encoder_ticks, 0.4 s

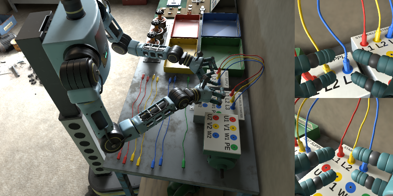R joints 3 15 -22 106 10 -29 94, 584 -98 157, 89 36 -29, 38 -92 3, 20, tips 19 -18 109, 19 18 109, -19 18 109, -19 -18 109. L joints 12 13 -30 91 16 -22 83, 606 41 123, 83 -46 -30, -52 -84 -15, 20, tips 19 18 109, 19 -18 109, -19 -18 109, -19 18 109. Torso joints 782. Base. Camera 284 -753 894, -2 66 -75, 99 -7 -9
2077,2219,1803,3249,2157,1721,3115,20,19,-18,109,19,18,109,-19,18,109,-19,-18,109,2185,2199,1706,3082,2225,1793,2992,20,19,18,109,19,-18,109,-19,-18,109,-19,18,109,782,0,0,2048

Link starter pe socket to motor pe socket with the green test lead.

2179,2381,1750,3367,2401,1467,3070,20,19,-18,109,19,18,109,-19,19,109,-19,-19,109,2313,2361,1616,3151,2465,1566,2922,20,19,18,109,19,-18,109,-19,-19,109,-19,18,110,782,0,0,2048
